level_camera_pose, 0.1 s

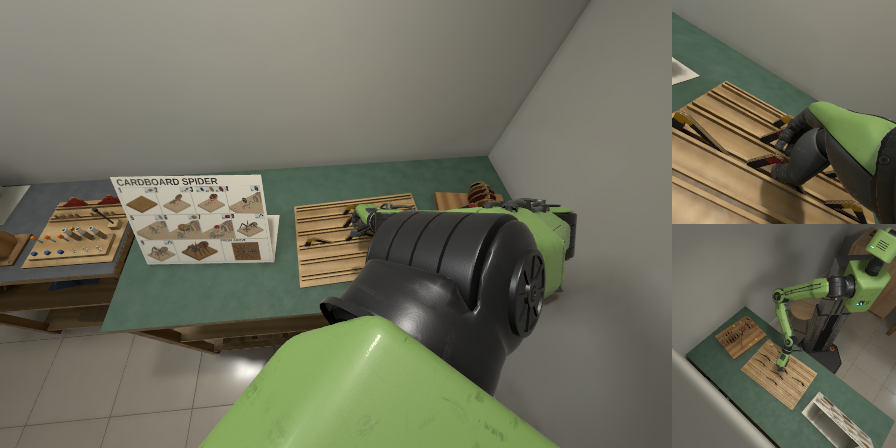R 73 721 433, -13 99 0, -14 -2 99, 20, tips 15 29 125, 24 65 126, 6 64 125, -10 40 66. Base. Head -52 58. Camera 810, 0 85 53, 100 0 0
R518680358487599500486498599020t500500500i500500500m500500500r500500500 B500500500 E500500

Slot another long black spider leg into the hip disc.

R518682358487599500486499599020r500501499
